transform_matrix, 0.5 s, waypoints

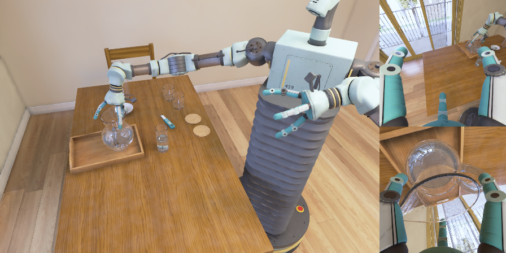R 429 -770 194, 32 -6 -95, 94 14 31, 142, tips 0 -82 146, 71 41 146, -71 41 147. L 433 -22 519, 50 -79 -35, -70 -61 39, 142, tips 0 82 147, 71 -41 147, -71 -41 147. Camera 1119 88 1012, -66 -39 -64, -52 86 0
right matrix: -0.116 0.940 0.321 0.429 0.988 0.141 -0.056 -0.770 -0.098 0.310 -0.946 0.194; gripper: 0.142; thumb: 0.000 -0.082 0.146; index: 0.071 0.041 0.146; middle: -0.071 0.041 0.147
left matrix: 0.518 -0.695 0.497 0.433 -0.052 -0.606 -0.794 -0.022 0.854 0.386 -0.350 0.519; gripper: 0.142; thumb: 0.000 0.082 0.147; index: 0.071 -0.041 0.147; middle: -0.071 -0.041 0.147

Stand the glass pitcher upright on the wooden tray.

right matrix: -0.117 0.940 0.321 0.413 0.988 0.141 -0.055 -0.763 -0.097 0.311 -0.946 0.224; index: 0.072 0.042 0.146
left matrix: 0.519 -0.695 0.497 0.433 -0.052 -0.606 -0.794 -0.022 0.853 0.386 -0.350 0.519
